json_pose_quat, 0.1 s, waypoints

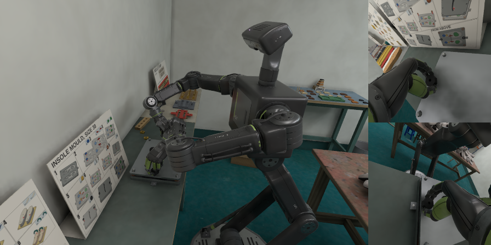R 379 -300 59, 0 0 -100, -81 59 0, 26, tips 15 25 124, 24 66 125, 7 67 125, -9 40 61, -21 39 56. L 438 -29 59, 0 0 -100, -79 -62 0, 26, tips 16 -26 124, 24 -67 125, 6 -67 125, -10 -40 62, -21 -40 56. Base. Camera 417 799 699, -10 -89 -44, -99 9 5
{"right": {"position": [0.379, -0.300, 0.059], "rotation": [0.002, 0.455, -0.891, 0.002], "gripper": 0.026, "thumb": [0.015, 0.025, 0.124], "index": [0.024, 0.066, 0.125], "middle": [0.007, 0.067, 0.125], "ring": [-0.009, 0.040, 0.061], "little": [-0.021, 0.039, 0.056]}, "left": {"position": [0.438, -0.029, 0.059], "rotation": [0.000, -0.899, 0.438, -0.002], "gripper": 0.026, "thumb": [0.016, -0.026, 0.124], "index": [0.024, -0.067, 0.125], "middle": [0.006, -0.067, 0.125], "ring": [-0.010, -0.040, 0.062], "little": [-0.021, -0.040, 0.056]}, "base": [0.000, 0.000, 0.000]}

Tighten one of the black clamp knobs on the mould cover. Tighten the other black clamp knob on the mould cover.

{"right": {"position": [0.378, -0.300, 0.059], "rotation": [0.002, 0.193, -0.981, 0.004], "gripper": 0.012, "thumb": [0.017, 0.048, 0.117], "index": [0.022, 0.053, 0.122], "middle": [0.006, 0.056, 0.121], "ring": [-0.010, 0.040, 0.058], "little": [-0.021, 0.039, 0.053]}, "left": {"position": [0.438, -0.028, 0.060], "rotation": [0.000, -0.731, 0.682, -0.002], "gripper": 0.012, "thumb": [0.016, -0.042, 0.120], "index": [0.023, -0.060, 0.124], "middle": [0.006, -0.058, 0.122], "ring": [-0.010, -0.040, 0.059], "little": [-0.021, -0.040, 0.054]}, "base": [0.000, -0.001, 0.000]}
